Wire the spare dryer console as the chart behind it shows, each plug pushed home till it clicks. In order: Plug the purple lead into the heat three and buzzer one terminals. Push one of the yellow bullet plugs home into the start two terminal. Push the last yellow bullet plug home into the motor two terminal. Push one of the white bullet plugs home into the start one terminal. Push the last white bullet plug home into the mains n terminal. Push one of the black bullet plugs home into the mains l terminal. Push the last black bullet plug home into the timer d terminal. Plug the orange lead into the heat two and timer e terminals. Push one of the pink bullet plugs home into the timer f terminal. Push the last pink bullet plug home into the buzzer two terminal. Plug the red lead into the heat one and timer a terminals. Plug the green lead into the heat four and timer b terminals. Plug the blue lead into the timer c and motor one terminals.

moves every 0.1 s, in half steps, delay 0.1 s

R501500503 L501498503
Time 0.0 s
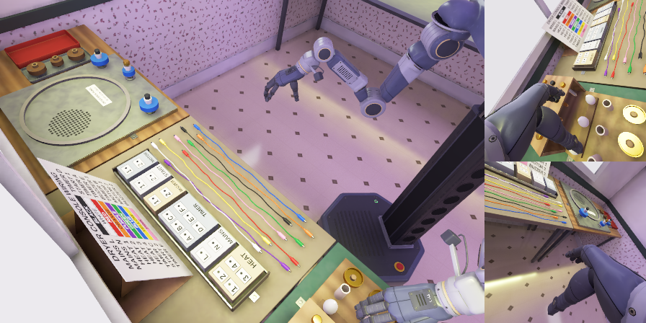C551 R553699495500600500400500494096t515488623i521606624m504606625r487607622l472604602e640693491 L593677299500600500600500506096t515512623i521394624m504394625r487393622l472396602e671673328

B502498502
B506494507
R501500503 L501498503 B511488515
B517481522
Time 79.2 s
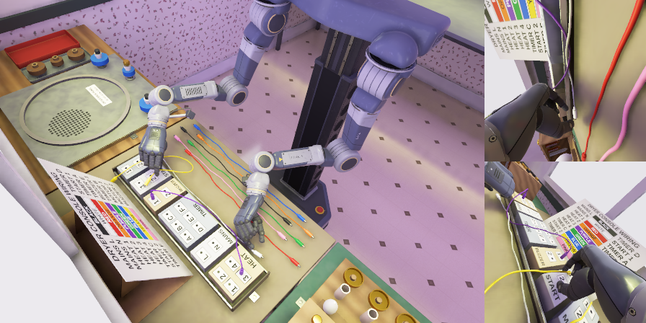C551 R447709410495593464499464407010t515529624i515565625m507543574r490540566l479539559e505694496 L528720355545557431582503557011t515471625i515435626m507456575r490460566l479461559e601699427

R502478501
R502484501
R502490501
hold
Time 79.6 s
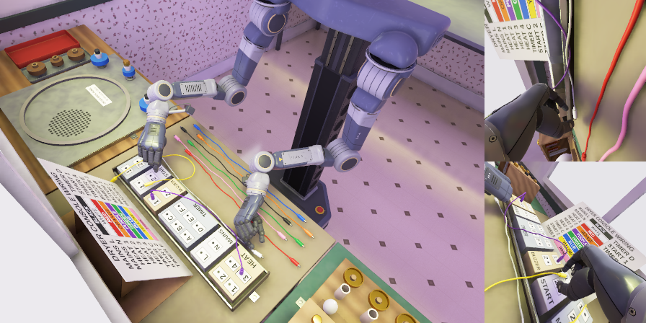C551 R447704410494593464499464407010t515529624i515565625m507543574r490540566l479539559e504693496 L528720355545557431582503557011t515471625i515435626m507456575r490460566l479461559e601699427

hold
hold
hold
hold
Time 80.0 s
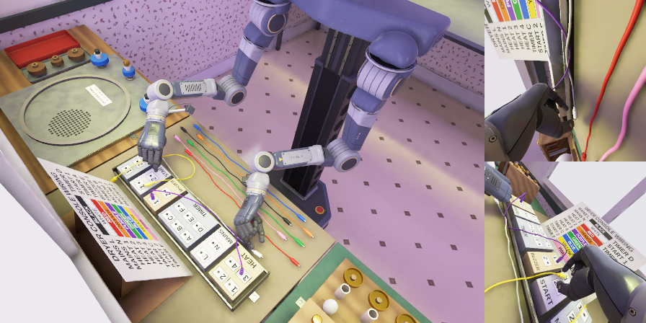C551 R447704410495593464499464407010t515529624i515565625m507543574r490540566l479539559e504693496 L528720355545557431582503557011t515471625i515435626m507456575r490460566l479461559e601699427

R503500499502500505500t500499500i500499500
R502498494506498513500t501504500i501495499r500500499l500500499
R504498491509496521500t500502500i500498500l501500500
R503498488509496527500t501503500i501497500
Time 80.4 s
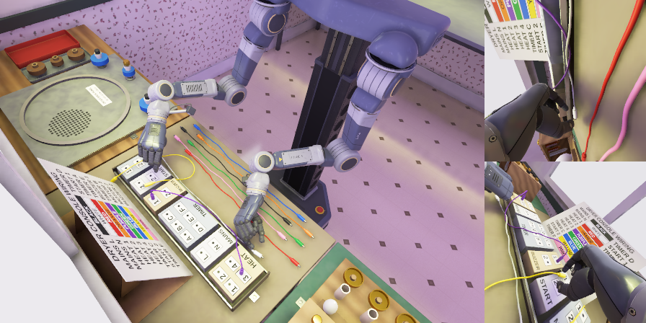C551 R447704409491594466502466406010t515529624i515564625m507543574r490540566l479539559e504693496 L528720355545557431582503557011t515471625i515435626m507456575r490460566l479461559e601699427

R504498484510496530500t500498500i500502500l500500501
R504498484510494530500t500503499i500496499l500501500
R501498486507494531500t500499500i500501500l500500501
R501500486507494531500
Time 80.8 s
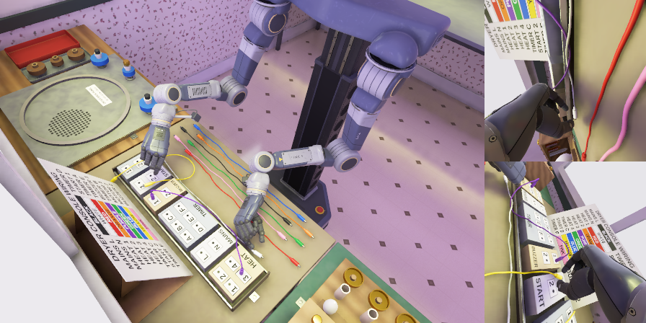C551 R446704406472592472512475404007t515531624i516562625m507544574r491540566l479539560e504693495 L528720355545557431582503557011t515471625i515435626m507456575r490460566l479461559e601699427

R504502484507492531500i500502501
R503502486505492530500t500499501
R503504488505492530500
R503506488504490532500
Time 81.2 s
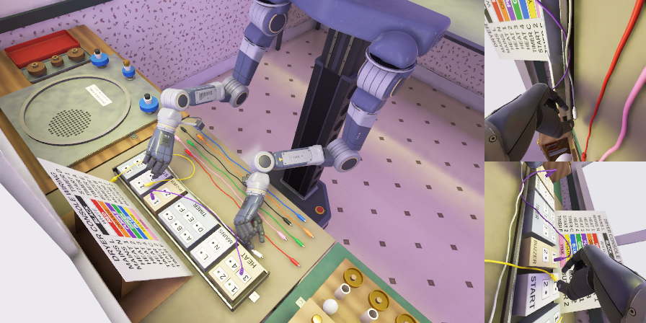C551 R446704402452584475522483404008t515530624i516563626m507544574r491540566l479539560e506694495 L528720355545557431582503557011t515471625i515435626m507456575r490460566l479461559e601699427

R504510491502488533500
R503514497500490532500
R504512501501490530500
R504510501501488530500
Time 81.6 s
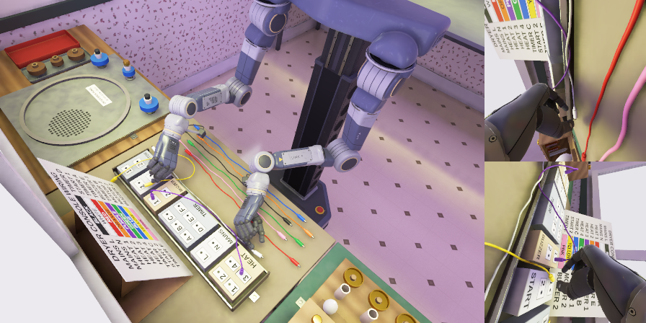C551 R445706400435571472532492406008t515530625i516563626m507544574r491540566l479539560e510695498 L528720355545557431582503557011t515471625i515435626m507456575r490460566l479461559e601699427

R504508501501490524500
R503504503500494515500
hold
hold
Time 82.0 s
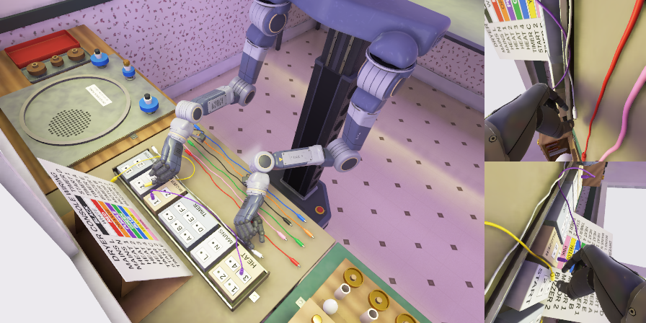C551 R445707400425558467540500408008t515530625i516563626m507544574r491540566l479539560e513697501 L528720355545557431582503557011t515471625i515435626m507456575r490460566l479461559e601699427

hold
hold
R502498501499500502500
hold
R502500501
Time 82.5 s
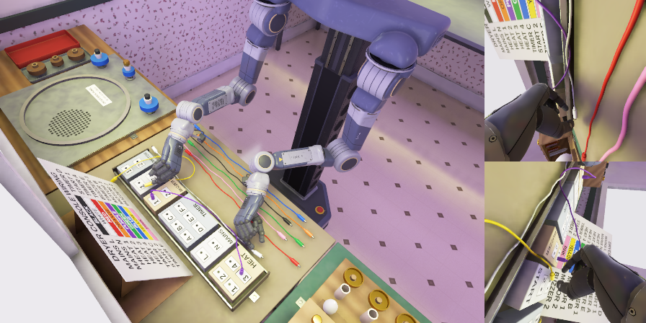C551 R445707400425557467540500408008t515530625i516563626m507544574r491540566l479539560e513697501 L528720355545557431582503557011t515471625i515435626m507456575r490460566l479461559e601699427

hold
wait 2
R502508501
R502518501
R502520501
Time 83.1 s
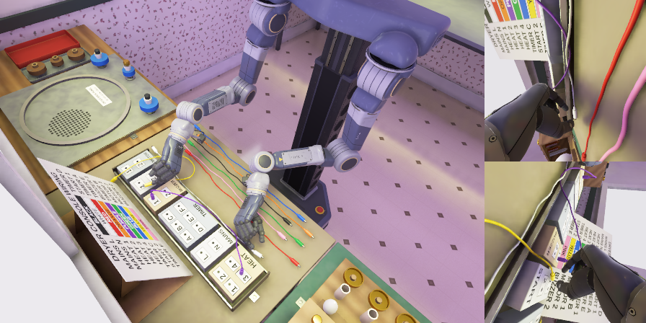C551 R445708400425557467540500408008t515530625i516563626m507544574r491540566l479539560e514697501 L528720355545557431582503557011t515471625i515435626m507456575r490460566l479461559e601699427

R500520500
R500514500
R502510501t500505500i500495500
R502506501t500506500i500494500
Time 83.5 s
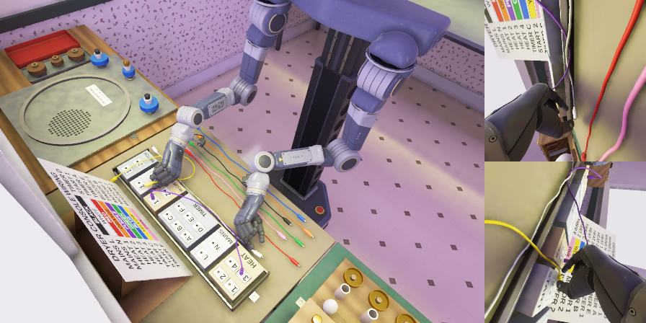C551 R445713400425557467540500408008t515530625i516563626m507544574r491540566l479539560e514697502 L528720355545557431582503557011t515471625i515435626m507456575r490460566l479461559e601699427

R502502501t500506500i500494500
R502500501t500505500i501494500
Rt500505500i501494500
Rt500505499i501494499
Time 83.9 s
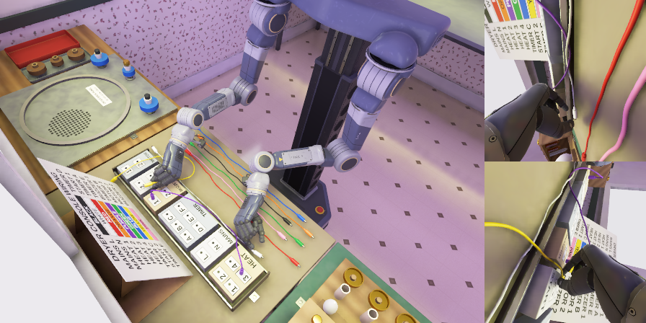C551 R445714400425557467540500408000t515536625i516557626m507544574r491540566l479539560e515697502 L528720355545557431582503557011t515471625i515435626m507456575r490460566l479461559e601699427

Ri501495498l500500499
Rt501509497i501491496m500500498r500501498l500500498
Rt502516495i503483494m500500497r500500497l501500497
R501498503t501514495i502485495m500500497
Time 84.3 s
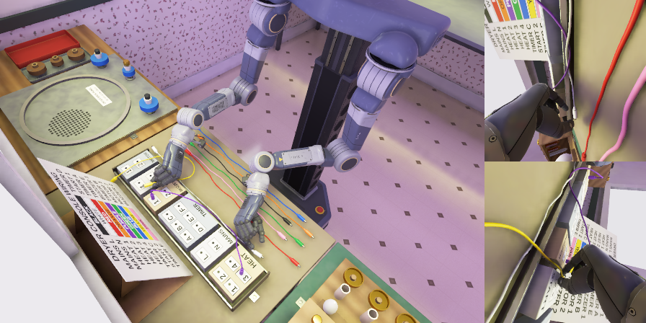C551 R445714400425557467540500408000t515538625i516555626m507544574r491540565l479539559e515697502 L528720355545557431582503557011t515471625i515435626m507456575r490460566l479461559e601699427

R501494503t501510497i502490497m500500497r499500497l501500497
R501490503t501508498i501491497m500500497r499500497
R500482500m500500497l500500497
R502476501m500500497r500501498l500501498
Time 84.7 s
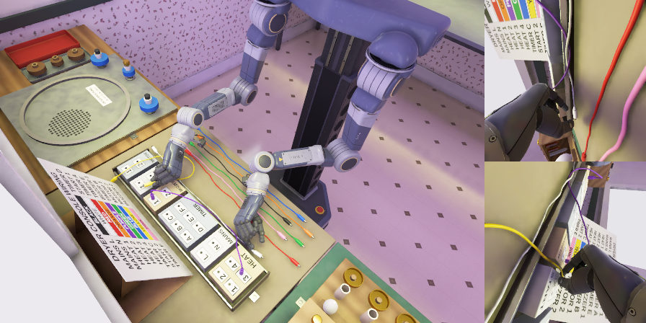C551 R445713400425557467540500408000t514538625i517554626m507544570r490540561l479539556e515697502 L528720355545557431582503557011t515471625i515435626m507456575r490460566l479461559e601699427

R502474501m500500497
R502484501
hold
hold
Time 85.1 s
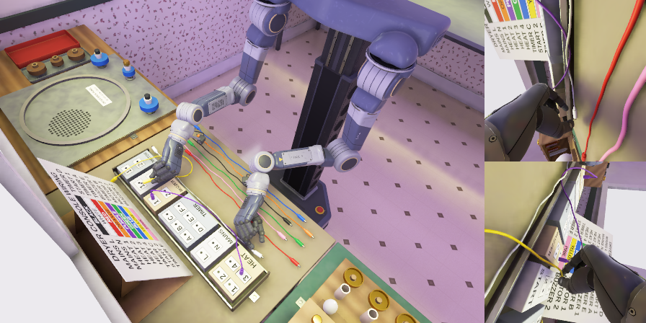C551 R445708400425557467540500408000t514538625i517554626m507544566r490541560l479540554e514697501 L528720355545557431582503557011t515471625i515435626m507456575r490460566l479461559e601699427

R501498503
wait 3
R500496500503504493500
R500494500505508487500t501508498i501492498m500500501r500501499l500501500
R497492501508514480500r500501500
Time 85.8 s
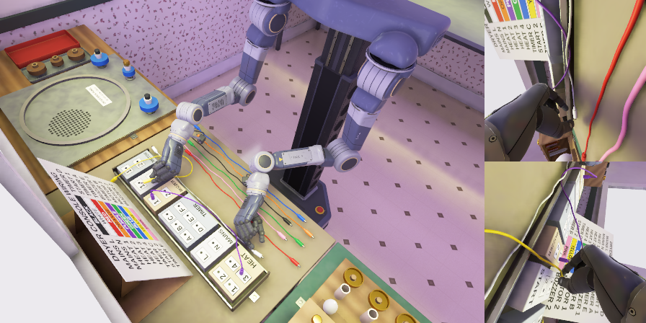C551 R445708400426559468539500408000t514538625i517554626m507544566r490541560l479540554e513697500 L528720355545557431582503557011t515471625i515435626m507456575r490460566l479461559e601699427

R497490503510518474500
R495486502509518471500i501491497
R495486502507518471500
R494486504507520471500m500500501
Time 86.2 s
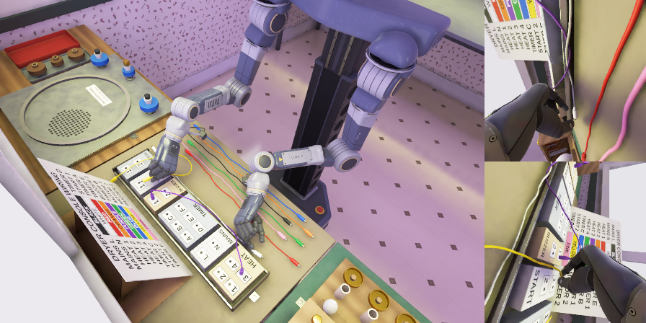C551 R445707401435574481528500404000t514537625i517554626m507544567r490542560l479541554e508694495 L528720355545557431582503557011t515471625i515435626m507456575r490460566l479461559e601699427

R494488504507520471500
R494488504505518472500
R494488504503518471500
R493488506504520469500
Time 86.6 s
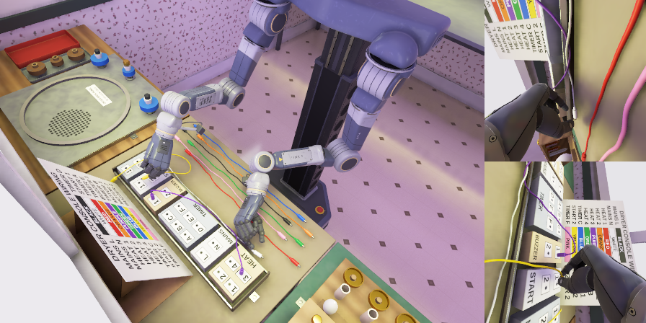C551 R444705402452587494513500401000t514537625i516554626m507544567r490542560l479541554e501690489 L528720355545557431582503557011t515471625i515435626m507456575r490460566l479461559e601699427

R493488506503518471500
R491488505501518470500
R491490505499520470500
R493490506499520471500
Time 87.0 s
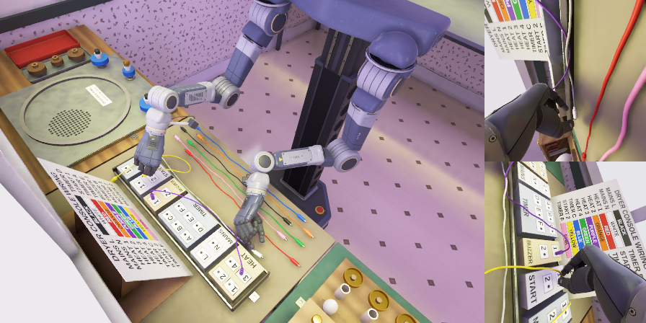C551 R442703403473596501498501400000t514537625i516554626m507544568r490542560l479541554e496686484 L528720355545557431582503557011t515471625i515435626m507456575r490460566l479461559e601699427

R493490506497518471500
R493490508495518470500
R492492510495520470500
R492494510494520472500
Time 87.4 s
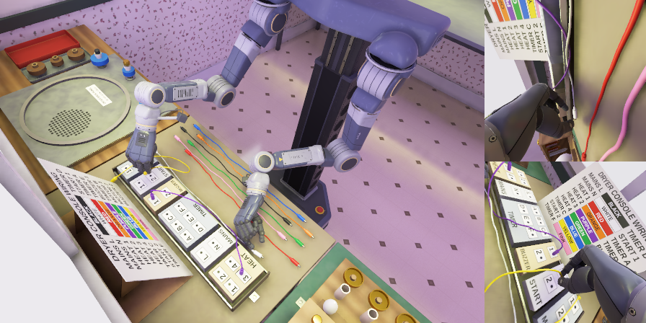C551 R441702404497600501484500401000t514537625i516554626m507544568r490542560l479541554e493682481 L528720355545557431582503557011t515471625i515435626m507456575r490460566l479461559e601699427

R493492508494518472500
R492492510492518471500
R491494512491520473500
R491498512490520472500
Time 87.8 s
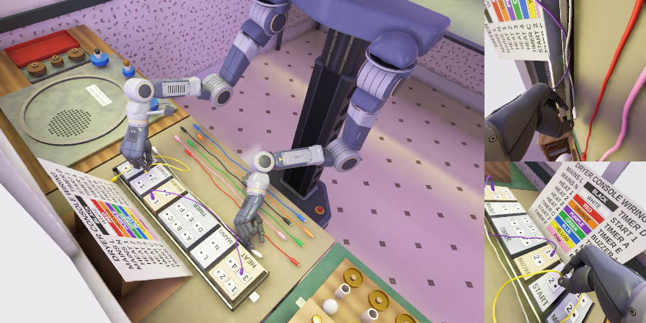C551 R440700406519598495470501405000t514537625i516554626m507544568r490542560l479541554e490680479 L528720355545557431582503557011t515471625i515435626m507456575r490460566l479461559e601699427

R491500512490518472500
R494502510489518474500
R494506509488518476500
R497510507490514481500
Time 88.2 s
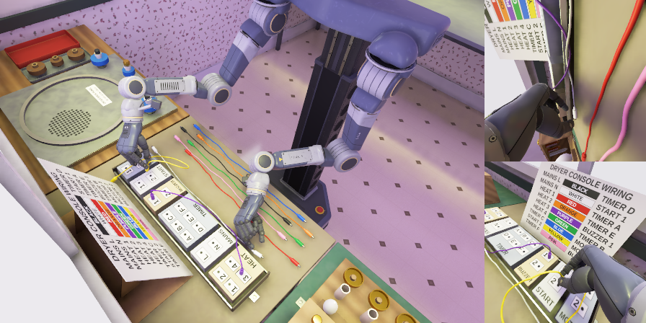C551 R439700408538591483456501410000t514537625i516554626m507544568r490542560l479541554e490680480 L528720355545557431582503557011t515471625i515435626m507456575r490460566l479461559e601699427

R500510506494510489500
R501508503496504494500
R502506501
R502504501
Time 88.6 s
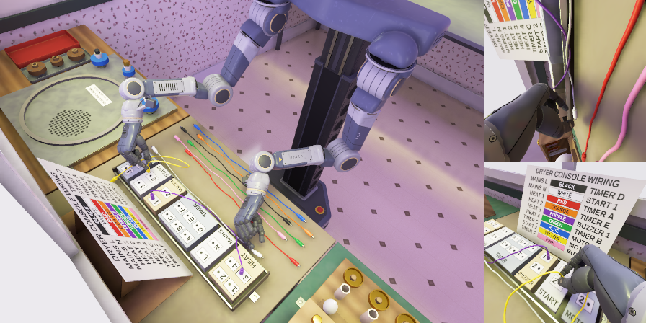C551 R438702408546585475449502414000t514537625i516554626m507544568r490542560l479541554e491681481 L528720355545557431582503557011t515471625i515435626m507456575r490460566l479461559e601699427

R502504501
R502502501
R502502501
hold
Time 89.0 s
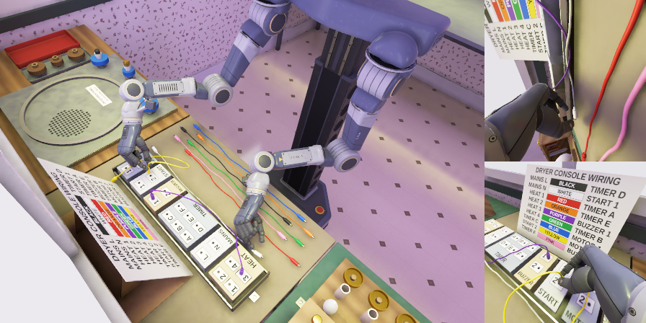C551 R438703408546585475450501414000t514537625i516554626m507544568r490542560l479541554e491681481 L528720355545557431582503557011t515471625i515435626m507456575r490460566l479461559e601699427

hold
hold
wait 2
R502498501499500493500
R502498501498502484500t501509497
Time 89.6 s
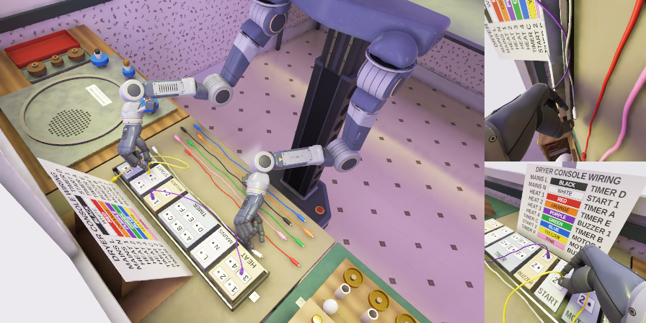C551 R438704408546585475450502414000t514537625i516554626m507544568r490542560l479541554e491682481 L528720355545557431582503557011t515471625i515435626m507456575r490460566l479461559e601699427

R500498500498502484500
R500500500498500488500
R502502501
R502504501
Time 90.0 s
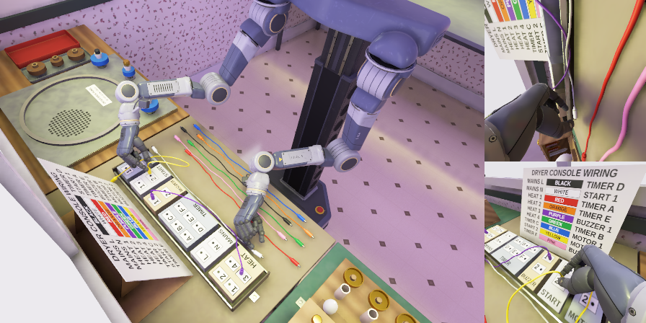C551 R438704408555579473450506414000t514537625i516554626m507544568r490542560l479541554e489679480 L527720355545557431582503557011t515471625i515435626m507456575r490460566l479461559e601699427

R502504501
R502504501
R504504501
R504504501
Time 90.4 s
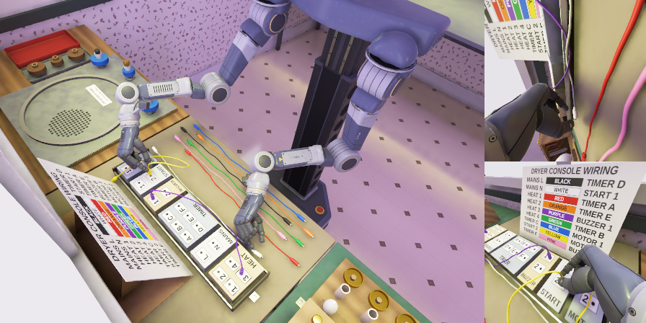C551 R438705408555579473450506414000t514537625i516554626m507544568r490542560l479541554e489679480 L528720355545557431582503557011t515471625i515435626m507456575r490460566l479461559e601699427

R502504501
hold
Rt501510497i501491497m500500499
Rt501511497i501489497r500500499l500500499
